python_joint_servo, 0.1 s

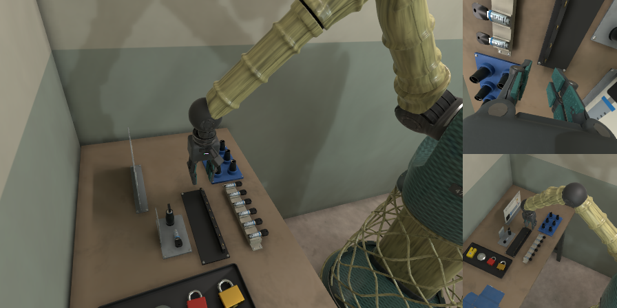R joints 139 8 -23 100 3 -39 82, 704 -516 79, -5 -13 -99, 96 -29 -1, 41. Torso joints 543. Base. Camera 1059 39 676, -51 -60 -61, -80 59 9
arm.servo_j([2.422, 0.135, -0.406, 1.752, 0.052, -0.672, 1.426])
arm.gripper.move(0.041)
torso.move(0.543)
base.move(0.000, 0.000, 0.000)

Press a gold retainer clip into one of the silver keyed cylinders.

arm.servo_j([2.413, 0.135, -0.403, 1.749, 0.049, -0.658, 1.431])
